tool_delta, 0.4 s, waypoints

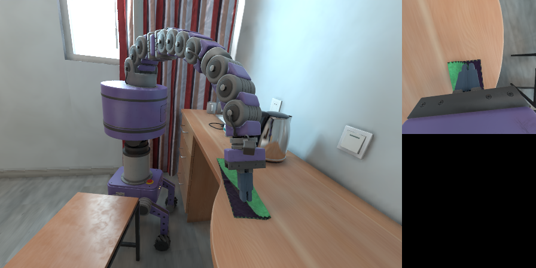R 150 302 389, 14 93 -35, -99 11 -10, 3. Base. Camera 1118, 4 35 94, 99 -11 0

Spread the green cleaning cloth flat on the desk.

R493423493519518495502 B500500500
